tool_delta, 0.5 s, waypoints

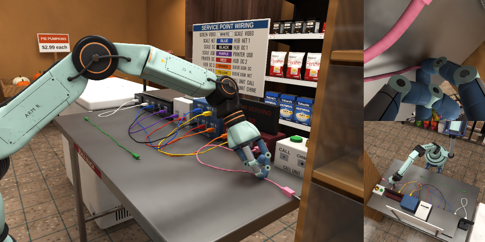R 214 340 659, 40 81 -42, 56 -58 -59, 10, tips 0 28 100, 6 1 145, -6 1 145. Base. Camera 1153, 0 28 96, 100 -1 0

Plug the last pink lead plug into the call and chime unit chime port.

R500499501500500500501t500501502i495504500m500502500 B500500500
